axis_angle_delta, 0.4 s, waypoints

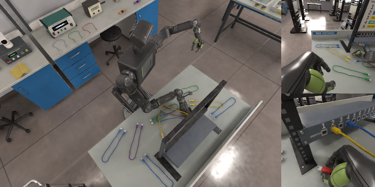R 540 -10 12, 60 22 -77, 36 -93 1, 8, tips 18 31 123, 16 63 124, 6 44 73, -10 40 65, -22 39 59. L 333 421 287, -11 -63 -77, -99 17 1, 14, tips 15 -27 125, 15 -67 126, 6 -44 74, -10 -40 66, -22 -39 59. Base. Camera 508 -659 1322, -30 40 -87, 85 52 -6

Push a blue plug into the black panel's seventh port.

right position: -0.3 -0.2 0.2; rotation: -0.47 0.88 -0.06 0.5; gripper: 0.9; thumb: -0.2 -0.2 0.1; index: -0.1 0.3 0.1; middle: 0.0 0.0 -0.4; ring: 0.0 0.0 -0.4; little: 0.1 0.0 -0.4
left position: 0.1 0.0 0.0; rotation: 0.98 -0.19 -0.01 0.1; thumb: 0.0 0.0 0.0; index: 0.0 0.0 0.0; middle: 0.0 0.0 -0.1; ring: 0.0 0.0 0.0; little: 0.0 0.0 0.0
base: 0.0 0.0 0.0
